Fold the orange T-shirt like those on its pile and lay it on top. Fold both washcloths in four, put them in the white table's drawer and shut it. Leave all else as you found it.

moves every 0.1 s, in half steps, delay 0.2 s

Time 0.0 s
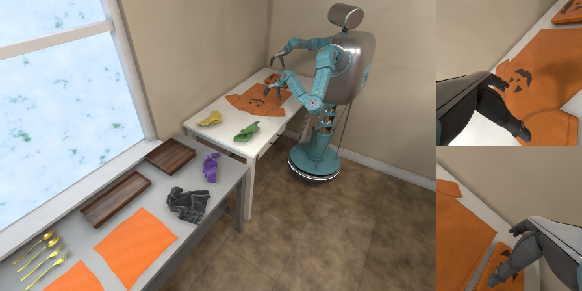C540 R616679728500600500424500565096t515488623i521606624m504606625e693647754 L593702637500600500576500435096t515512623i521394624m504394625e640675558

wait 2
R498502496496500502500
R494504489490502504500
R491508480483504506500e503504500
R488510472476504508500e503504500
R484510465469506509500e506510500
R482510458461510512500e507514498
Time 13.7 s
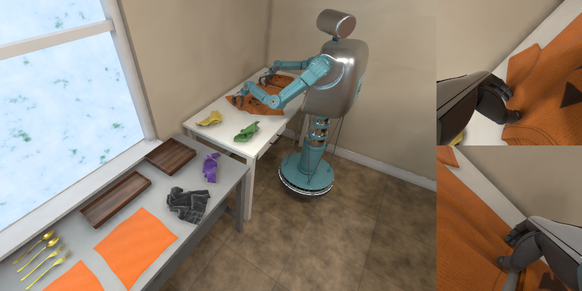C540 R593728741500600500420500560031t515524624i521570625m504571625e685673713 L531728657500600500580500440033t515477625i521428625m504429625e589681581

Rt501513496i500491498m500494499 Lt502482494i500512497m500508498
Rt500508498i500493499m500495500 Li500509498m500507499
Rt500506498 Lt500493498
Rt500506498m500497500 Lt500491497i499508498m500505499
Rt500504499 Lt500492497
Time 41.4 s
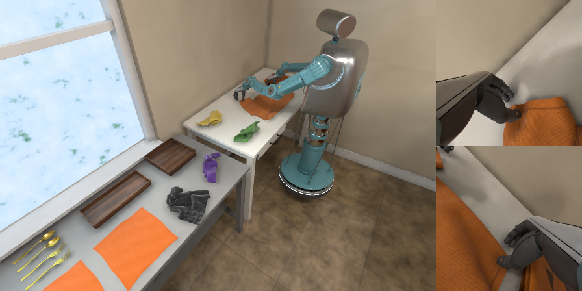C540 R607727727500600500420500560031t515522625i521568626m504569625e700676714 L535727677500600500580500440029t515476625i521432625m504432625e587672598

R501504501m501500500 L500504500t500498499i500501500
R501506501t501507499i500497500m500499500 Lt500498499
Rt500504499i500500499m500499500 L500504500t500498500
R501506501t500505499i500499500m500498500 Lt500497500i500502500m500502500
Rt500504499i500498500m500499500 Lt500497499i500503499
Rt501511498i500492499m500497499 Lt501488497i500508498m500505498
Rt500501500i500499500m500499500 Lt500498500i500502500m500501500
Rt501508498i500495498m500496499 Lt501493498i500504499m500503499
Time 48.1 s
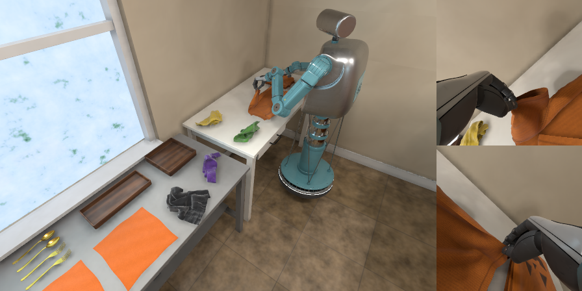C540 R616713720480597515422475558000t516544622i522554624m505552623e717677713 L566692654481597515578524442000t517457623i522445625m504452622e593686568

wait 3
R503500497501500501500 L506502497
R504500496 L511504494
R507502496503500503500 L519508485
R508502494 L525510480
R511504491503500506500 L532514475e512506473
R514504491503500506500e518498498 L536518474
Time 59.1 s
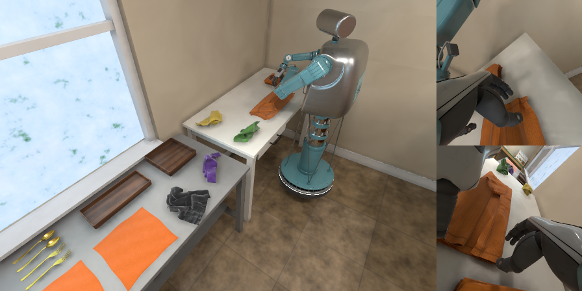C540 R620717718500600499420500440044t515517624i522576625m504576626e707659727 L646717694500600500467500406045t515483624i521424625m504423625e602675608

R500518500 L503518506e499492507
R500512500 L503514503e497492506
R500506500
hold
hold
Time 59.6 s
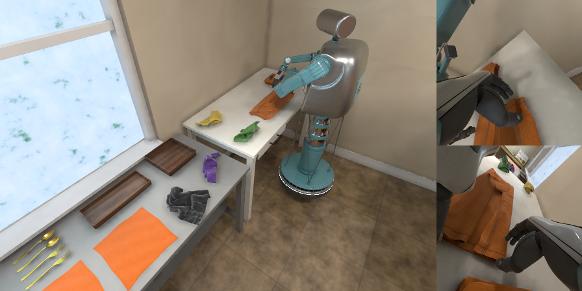C540 R620721718500600500420500440044t515517624i522576625m504576626e707661726 L647721695500600500467500406045t515483624i521424625m504423625e602673610

hold
R504504501 L500504506
R510508504 L502508510e500490511
R513512504 L503512511e499486516
R511514503 L503514511e500488514
R507516501 L502516507
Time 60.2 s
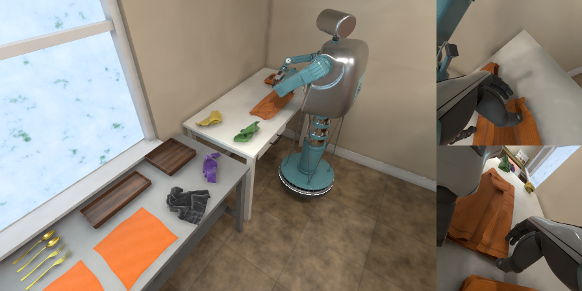C540 R621723718500600500420500440044t515517624i522576625m504576626e707661726 L647723697500600500467500406045t515483624i521424625m504423625e602672611

R504516501 L500516503
R500516500 L500516500
R500514500 L500514500
R500512500 L500512500
R500508500m500501500 L500508500
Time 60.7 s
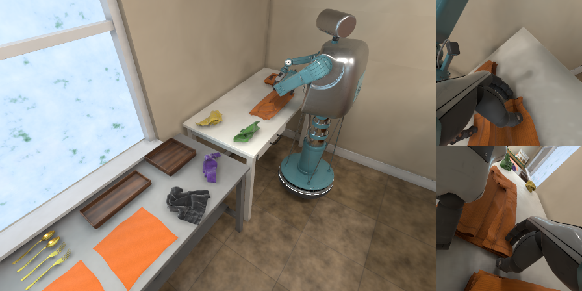C540 R622727719500600500420500440044t515517624i522576625m504576625e708662725 L647727698500600500467500406045t515483624i521424625m504423625e603672613

R500508500i499501500
hold
R501508501501500499500
Rt500502501i500499501m500498500 Lt501498500i500502500m500502500
Rt500505499i500498500 Lt501494500i500503500
Rt500502500i500499500 Lt500498500i500501500
Lt501493500i500504500m500502500
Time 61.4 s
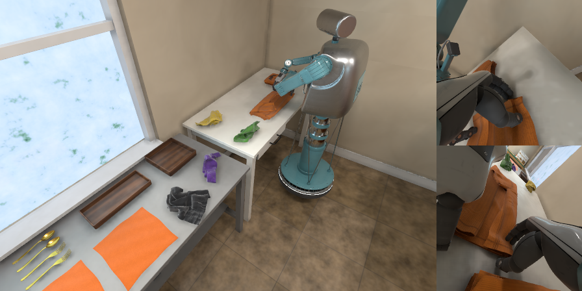C540 R622727718499600499420499440044t515517624i521575625m504577625e708663725 L648727698500600500467500406045t515483624i521424625m504423625e603672613

Rt500500501i500498501m500497500 Lt501485498i499509499m500505499
Rt500505499i500497500m500498499 Lt501500500i499500500m500501500
Rt500501500i500499500m500498500 Lt501493499i500504499m500503499
Ri500498500 Lt501492499i500505499m500504500
Rt500500501i500497500m500498500 Lt501491499i500507499
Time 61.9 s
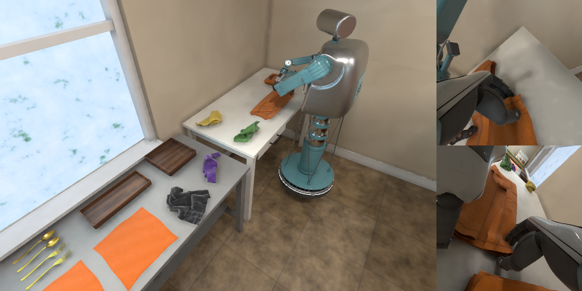C540 R622727718499600499420499440038t515521624i521574625m504574625e708663725 L648727698500600500467500406031t515475623i521431625m504428625e603672613

Rt500505500 Lt501485496i500509498m500506499
Rt501518496i499489498m500494499 Lt501490498i500506499m500505499
Rt500502499i500499500m500499500 Lt500496500i500502500
Rt501509498i500493499m500496499 Lt500503501i500499501m500501500
Rt501512497i500490498m500495499 Lt500504502m500500501
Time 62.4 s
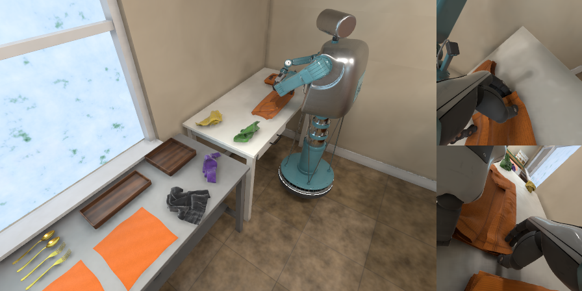C540 R622727718499600499420499440028t515528624i521571625m504571625e708663725 L647728698500600500467500406012t516464621i521440623m504434624e603672613

Rt501515496 Lt500505502i500497501m500499501
Rt500508498m500496500 Lt500508502i500495501m500498501
Rt500499501i500499500 L499504499t499510502i500493501m500497501
R501504501t500495502i500501501 Lt499510502
Rt499494502 Lt500509502
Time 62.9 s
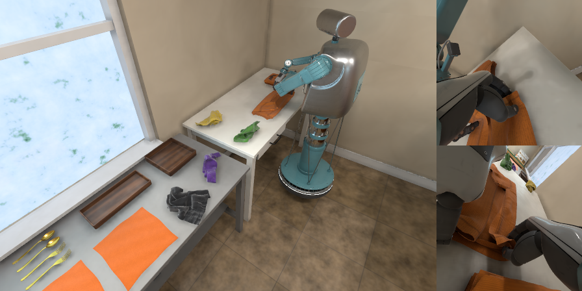C540 R622728719499600499420499440005t516543620i521561623m504564624e708663725 L648728698500600500467500406015t516466623i521437624m504434625e603672613

Rt499495502i500502502m500500501 Lt500507502i500501501m500501500
Rt500495502m500501501 Li500502500
Rt500494502 Lt500501501m500503500
Rt500494501i500503501 Lt501496499i500504499m500502499
Lt501485496i500509498m500505498
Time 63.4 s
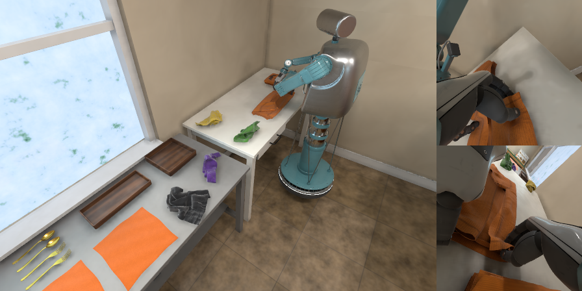C540 R622728719500600500420499440012t515535623i521561624m504563625e708663725 L648727698500600500467500406024t515472624i521433626m504433625e603672613

Ri500504501m500501500 Lt502478493i500514496m500507498
Rt500501500i500502501m500499500 Lt502478492i500513496m500507498
Rt500507499i500499500 Lt503481491i499512495m500507497
Rt501515496i500494498m500496499 Lt502486494i499510496m500505498
Rt502521493i500489497m500494498 Lt502490497i499508498m500503500
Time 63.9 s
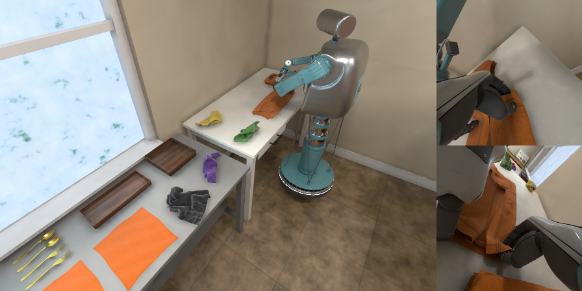C540 R622728719500600500420499440018t515530624i521562624m504563625e708663725 L648728698500600500467500406002t515458621i521443623m504440624e603672613

Rt502519492i499488496m500493497 Lt502489496
Rt502517493i499488496m500494498 Li500509497m501503499
Rt503520491i499485494m501493498 Lt502487495i500511496m501505498
Rt504525487i499481492m501491497 Lt502486494i500512496
Rt504527486i499479491m501490496 Lt503481491i499515494m500507497
Rt504528484i500477490m500489495 Lt504472485i499521490m500510496
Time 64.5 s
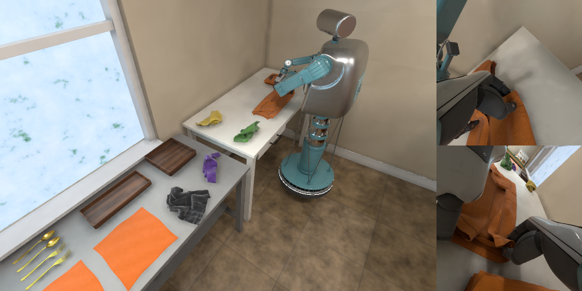C540 R622728719500600500420499440000t516543621i521558624m504558624e708663725 L648728698500600500467500406001t516458621i521442624m505442624e603672613

Rt505529484m500489495 Lt504470484i499522490
Rt505530483i500476489m500488495 Lt505470483i500523489
Rt505530483 Lt505469483m500510495
Ri501475488 Li500524488m500511495
Rt505531482m501488494
Lt505469482i500525488
Rm500488494
Lm502510495
Lt505468482
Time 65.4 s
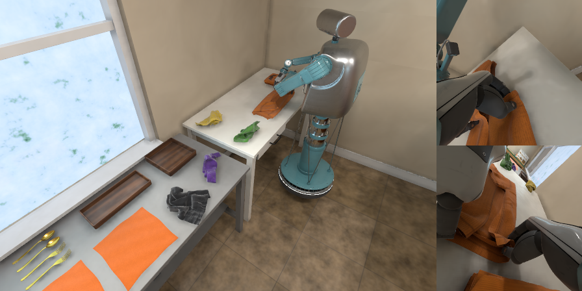C540 R622727719499600500420499440000t516543622i520557624m505556624e708663725 L648728698500600500467500406000t515457622i520442624m503445623e603672613

hold
Rt504532482i499475488
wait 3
Rm501490495
hold
R503504500i498474487 L500502500
R501500499 L499496499
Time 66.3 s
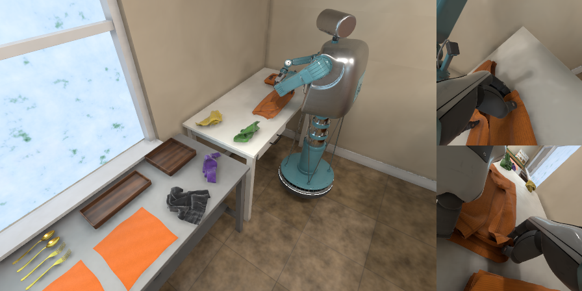C540 R622727719499600500420499440000t517543622i521558625m504553623e708663725 L647728698500600500467500406000t516457622i521442625m505445624e603672613

R500490497t504532481 L497486497
R498478496 L497476497i499526488
R496468496 L497468494
R496464493 L496462493m500511495
R494460492 L494460492i499526487
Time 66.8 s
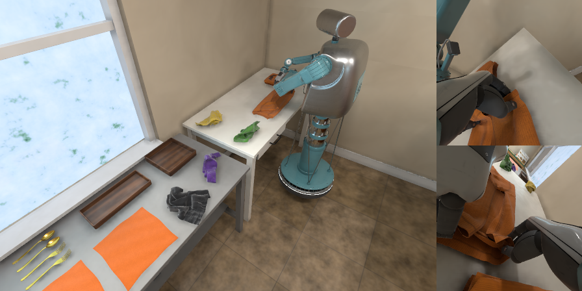C540 R622724718500600500420500440000t517544622i521558625m504551623e708662725 L647724697500600500467500406000t516457622i520442625m505445624e602671613

R493456490 L493458490t505467481e475476503
R493454490 L493454490e465464508
R493456490e497480511 L493454490e469466506
R491458489 L491458489e476476502
R493458487i498473487 L491460489e475474501
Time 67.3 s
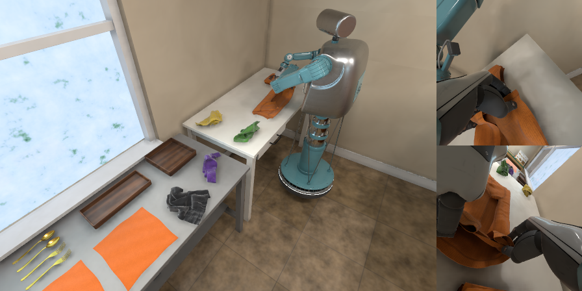C540 R620713716500600500420500440000t517544622i521558625m504550622e708658728 L645713695500600500467500406000t516458622i521443625m504446624e595666613

R491460486 L491462486e470466502
R487462485 L488462483e472468498
R484462479t504532481 L484462479e473476491
R482460475 L482460475
R481462471 L480460472
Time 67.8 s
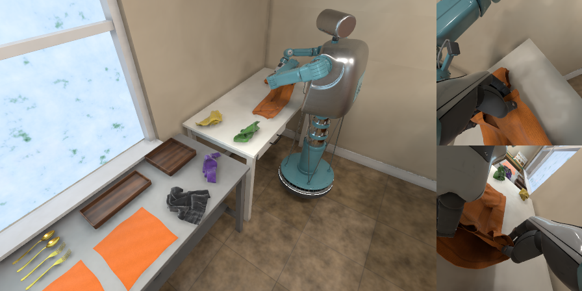C540 R617702712500600500420500440000t517544622i521558625m504550622e706654730 L642702691500600500467500406000t516458622i521443625m504446624e588658613

R477462469 L478462471
R475464468 L478464468
R475466468 L477466467
R477470467 L477470467
R477474467 L477474469
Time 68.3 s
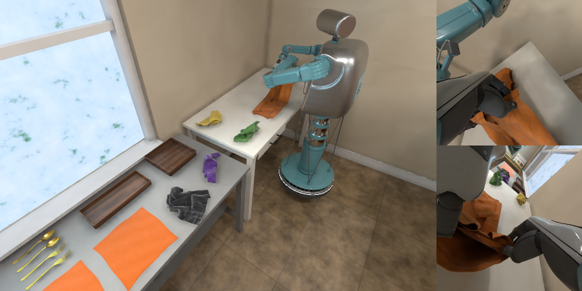C540 R612692704500600500420500440000t517544622i521558625m504550622e700653730 L637691683500600501467500406000t516458622i521443625m504446624e580654608

R477478467 L475478468
R475482465 L475482465
R472482462 L474484461
R472484460 L472484460e481500459
R471486458 L471484458
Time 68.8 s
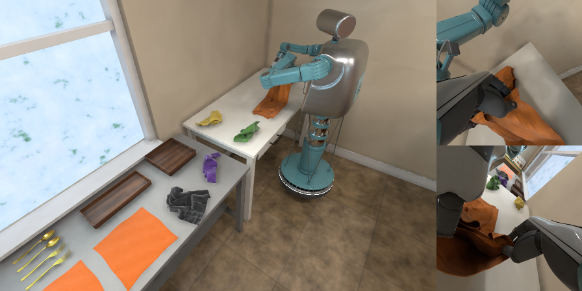C540 R605685695500600500420500440000t517544622i521558625m504550622e691652729 L630685674500600501467500406000t516458622i521443625m504446624e573651600

R469486457 L469486457
R469486460 L469486460
R471488461 L471488461
R475490465 L475490465
R479492469 L479492469
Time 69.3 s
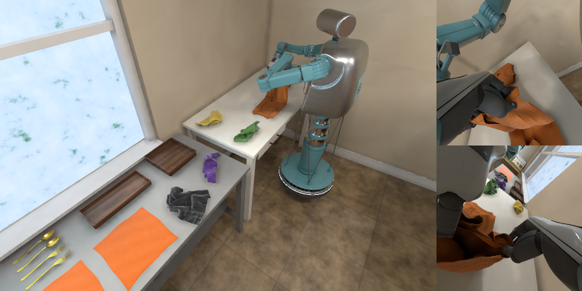C540 R597681684500600500420500440000t517544622i521558625m504550622e680652726 L622681663500600501467500406000t516458622i521443625m504446624e568650588

R485494478 L484494479
R488496486 L490496488
R496498493 L496498493
hold
R500500500
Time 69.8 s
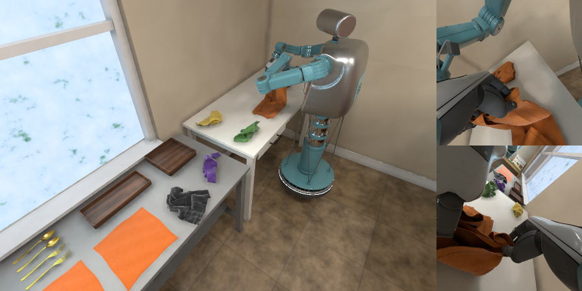C540 R592680677500600500420500440000t517544622i521558625m504550622e673651722 L617679657500600500467500406000t516458622i521443625m504446624e565648579

hold
hold
hold
hold
hold
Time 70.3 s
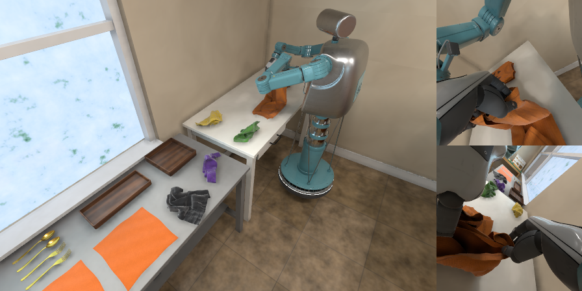C540 R592680677500600500420500440000t517544622i521558625m504550622e673651722 L617679656500600500467500406000t516458622i521443625m504446624e564648579

hold
hold
hold
hold
hold
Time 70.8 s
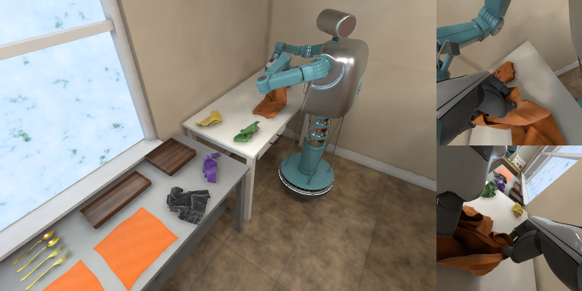C540 R592680677500600500420500440000t517544622i521558625m504550622e673651722 L617679657500600500467500406000t516458622i521443625m504446624e564648579

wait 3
R497502494 L497502494
R494504489500498500500 L493504490500502500500
R488506480500496500500 L490506482501504499500
R484508474500494500500 L485508475504504498500
R479510467500494500500 L484510468504504498500
R476512461501494501500 L481514462506506497500
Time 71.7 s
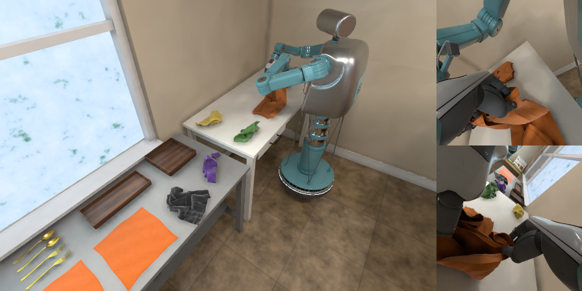C540 R590681674500600500421500439000t517544622i521558625m504550622e671652721 L616680654500600501465501406000t516458622i521443625m504446624e564649576

R475514457501494501500 L478516460506506497500
R475516454500494500500 L475516457506506497500
R472518454500494500500 L473516455506506497500
R471520455 L473518455506506497500
R474520458500496500500 L475520460506504497500
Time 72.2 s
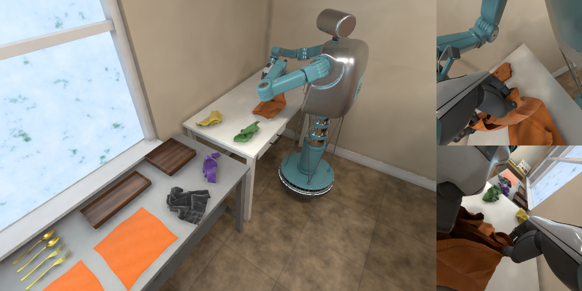C540 R584684663500600500425500434000t517544622i521558625m504550622e663653714 L610684643503600506460507408000t516458622i521443625m504446624e564649558

R476520461 L476520464506502497500
R476522464e477502475 L476522464506502497500
R475524465 L476526464506500497500
R475526465 L475530465506500497500
R475530465 L475532465507500498500
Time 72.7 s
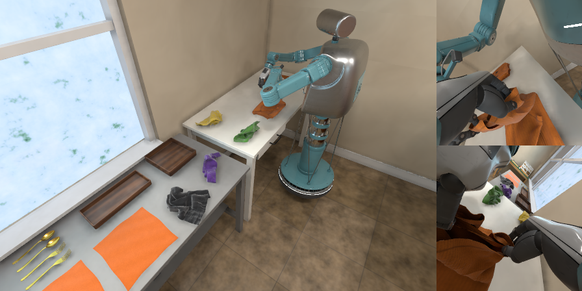C540 R577690653500600500426500432000t517544622i521558625m504550622e655654706 L604690633506599512458513410000t516458622i521443625m504446624e567647540

R477534467 L474534464507500498500
R477536467 L475536465506500497500
R478536468 L475536468506500497500
R480536472e482500472 L478536471506500497500
R482534475e484490479 L481536474504500498500
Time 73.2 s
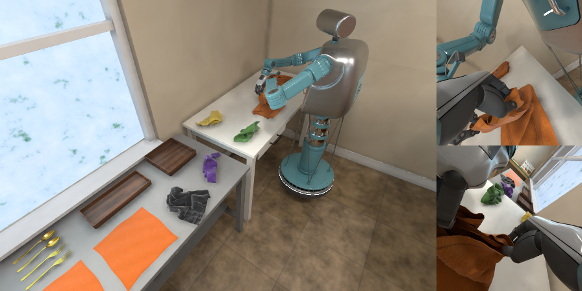C540 R570699643500600500426500432000t517544622i521558625m504550622e649657697 L597699624508598518459520411000t516458622i521443625m504446624e572644526

R484532479e485488483 L485534478504500498500
R487530482e487488485 L487530482504500498500
R488530486e488490486 L488530483
R490532488e490492485 L490532485503500500500
R490532488e491500480 L491534486504500498500
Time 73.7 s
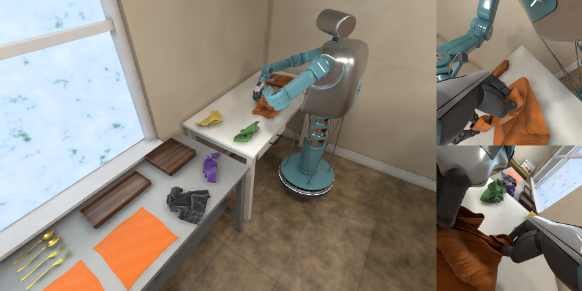C540 R566708637500600500426500432000t517544622i521558625m504550622e645655691 L592708618510597522459524412000t516458622i521443625m504446624e576642521

R490532488 L490534488
R493532487 L491532489501500499500
R494530489 L493530490504500498500
R494528492 L493528490
R494524492 L494524492
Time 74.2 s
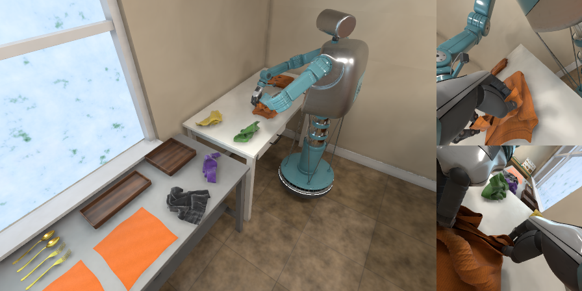C540 R563716634500600500426500433000t517544622i521558625m504550622e642656685 L590716615512596525460527413000t516457622i521443625m504446624e577645520

R496520493 L496520493501500499500
R497514494 L497514494
R497508497 L498508496
R499504499 L499504499
hold
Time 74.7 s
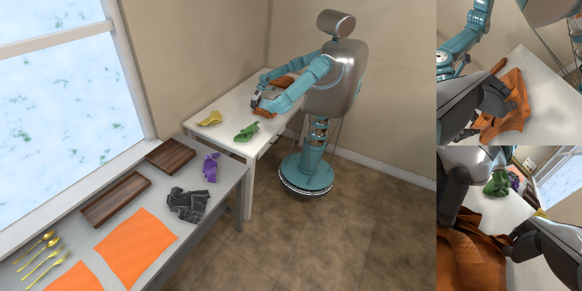C540 R562722633500600500426500432000t517544622i521558625m504550622e642658680 L589722613512596527460530413000t516457622i521443625m504446624e579648519

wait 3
Rt503530484i498475488m501494497 Lt504470483i498524488
R499500499t501515493i499485494m501500500 L499500499t501483493i499515494m500504498
R497500497t499498501i499496499m500506502 L497500497t499501500i499503499m500498501
R497500497t498492502i499500500m500508503 L498500496t498508502i499498500m500494502
R497500497t498487502i500504500m500512503 L498500496t498511502i500495500m500492501
R498500496t498490502i500502500m500508502 L497500497i500496501m500494501
